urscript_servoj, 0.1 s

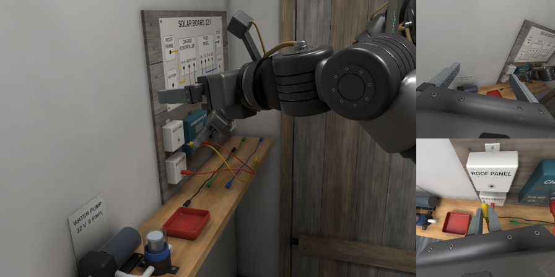R joints 47 6 -51 89 -48 -72 -94, 640 10 202, 68 18 -71, 29 -95 4, 13. L joints -15 50 52 136 -57 -2 -97, 448 430 447, 90 -41 -15, -41 -91 -1, 110. Torso joints 917. Base. Camera 210 959 553, 36 -88 -31, -93 -36 -6
servoj([0.8256, 0.1114, -0.8969, 1.5453, -0.8417, -1.2577, -1.6493]) # right
rq_move(224) # right
servoj([-0.2558, 0.8721, 0.9137, 2.3709, -1.0006, -0.0310, -1.6981]) # left
rq_move(0) # left
set_torso([0.917])
set_base([0.000, 0.000, 0.0000])

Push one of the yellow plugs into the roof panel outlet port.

servoj([0.8284, 0.0241, -0.8159, 1.4602, -0.8753, -1.4070, -1.5852]) # right
rq_move(255) # right
set_base([0.000, 0.000, 0.0002])
